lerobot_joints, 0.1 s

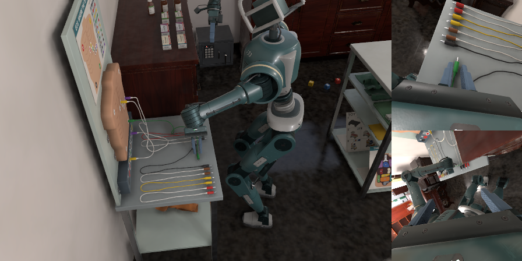R joints -25 132 52 119 -22 60 -143, 324 -87 1177, -5 60 -80, 17 -79 -59, 110. L joints 78 38 -120 106 73 -101 9, 316 298 772, -25 64 -72, 93 37 1, 19. Torso joints 378. Base. Camera -22 1460 2028, 21 -71 -68, -97 -24 -4
{"right_j1.pos": -24.6, "right_j2.pos": 131.5, "right_j3.pos": 52.2, "right_j4.pos": 119.3, "right_j5.pos": -22.4, "right_j6.pos": 59.9, "right_j7.pos": -142.8, "right_grip.pos": 100, "left_j1.pos": 77.7, "left_j2.pos": 37.7, "left_j3.pos": -120.0, "left_j4.pos": 106.2, "left_j5.pos": 73.4, "left_j6.pos": -101.3, "left_j7.pos": 8.6, "left_grip.pos": 18, "t1.pos": 377.8, "forward.pos": 0.0, "left.pos": 0.0, "turn_left.pos": 0.0}

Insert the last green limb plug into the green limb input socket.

{"right_j1.pos": -24.6, "right_j2.pos": 131.6, "right_j3.pos": 52.2, "right_j4.pos": 119.3, "right_j5.pos": -22.4, "right_j6.pos": 59.9, "right_j7.pos": -142.7, "right_grip.pos": 100, "left_j1.pos": 76.8, "left_j2.pos": 38.0, "left_j3.pos": -120.5, "left_j4.pos": 105.6, "left_j5.pos": 72.3, "left_j6.pos": -100.3, "left_j7.pos": 8.2, "left_grip.pos": 18, "t1.pos": 377.8, "forward.pos": 0.2, "left.pos": 0.1, "turn_left.pos": 0.0}
